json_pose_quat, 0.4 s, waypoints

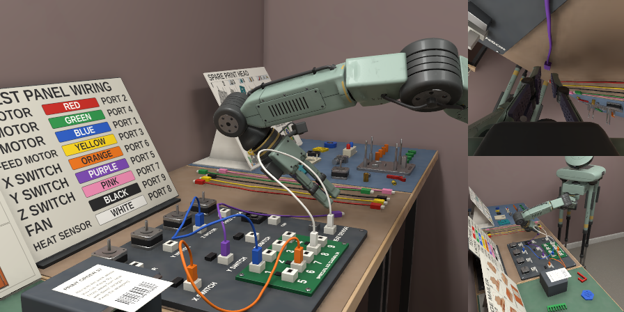R 654 -135 896, -72 16 -67, 8 -95 -31, 18. Base. Camera 1065 800 1199, -23 -95 -22, -97 23 0
{"arm": {"position": [0.654, -0.135, 0.896], "rotation": [0.128, -0.909, -0.096, 0.384], "gripper": 0.018}, "base": [0.000, 0.000, 0.000]}

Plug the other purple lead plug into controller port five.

{"arm": {"position": [0.641, -0.133, 0.873], "rotation": [0.130, -0.910, -0.092, 0.384]}}
